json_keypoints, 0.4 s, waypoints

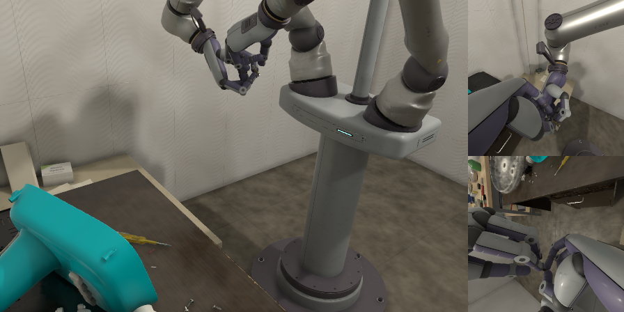R 461 38 1000, -68 74 -4, 40 33 -85, 0, tips 17 42 113, 24 57 114, 5 32 82, -11 28 72. L 495 42 1038, -53 -24 -81, -66 72 21, 17, tips 16 -34 137, 24 -69 138, 5 -68 138, -11 -31 88. Camera 1171 747 1340, -58 -65 -49, -76 65 5
{"right": {"points": [542.2, -50.0, 1004.5, 457.0, 34.9, 1008.6, 465.1, 41.5, 991.5], "thumb": [17.3, 41.7, 112.8], "index": [23.6, 57.3, 114.3], "middle": [5.5, 32.1, 82.1], "ring": [-11.0, 28.1, 71.6]}, "left": {"points": [558.4, 70.7, 1135.9, 482.5, 55.1, 1042.4, 507.0, 28.2, 1034.5], "thumb": [16.3, -34.5, 137.4], "index": [24.0, -68.6, 138.1], "middle": [5.5, -67.9, 137.6], "ring": [-10.9, -30.6, 88.3]}}

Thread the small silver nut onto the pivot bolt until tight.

{"right": {"thumb": [17.4, 44.7, 109.9], "index": [23.6, 55.6, 113.9], "middle": [5.5, 32.2, 82.3], "ring": [-11.0, 28.1, 71.8]}, "left": {"points": [576.5, 83.0, 1167.3, 500.4, 67.7, 1073.9, 525.1, 40.5, 1065.8], "thumb": [16.3, -34.3, 137.4], "index": [24.4, -68.8, 138.2], "middle": [5.5, -68.3, 138.3], "ring": [-10.9, -30.6, 87.5]}}
